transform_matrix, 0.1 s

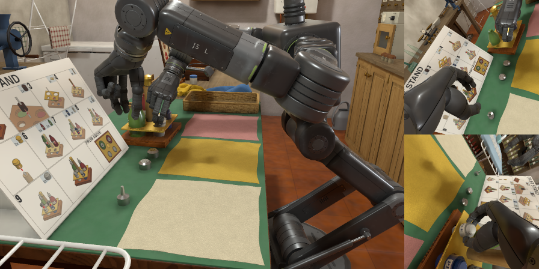R 469 119 76, 31 -5 -95, 21 98 2, 28, tips 14 24 125, 24 67 126, 7 67 125, -10 42 57, -22 42 52. L 500 419 192, 0 0 -100, -64 77 0, 36, tips 15 -21 124, 23 -72 126, 6 -72 125, -10 -40 66, -21 -39 60. Base. Camera 365 1066 385, -2 -93 -36, -100 3 0
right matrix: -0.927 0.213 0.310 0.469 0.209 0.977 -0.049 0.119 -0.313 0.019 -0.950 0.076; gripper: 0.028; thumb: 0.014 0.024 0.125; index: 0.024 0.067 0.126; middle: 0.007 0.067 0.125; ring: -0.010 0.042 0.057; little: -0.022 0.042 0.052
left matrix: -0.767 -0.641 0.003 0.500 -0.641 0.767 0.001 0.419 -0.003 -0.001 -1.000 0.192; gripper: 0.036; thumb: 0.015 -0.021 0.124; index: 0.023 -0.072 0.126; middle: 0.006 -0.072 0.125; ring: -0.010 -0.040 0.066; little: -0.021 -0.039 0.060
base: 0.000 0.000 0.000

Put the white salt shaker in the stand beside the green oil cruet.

right matrix: -0.927 0.213 0.310 0.469 0.208 0.977 -0.049 0.118 -0.313 0.019 -0.950 0.076; gripper: 0.013; thumb: 0.015 0.032 0.123; index: 0.023 0.061 0.124; middle: 0.006 0.065 0.124
left little: -0.020 -0.039 0.059
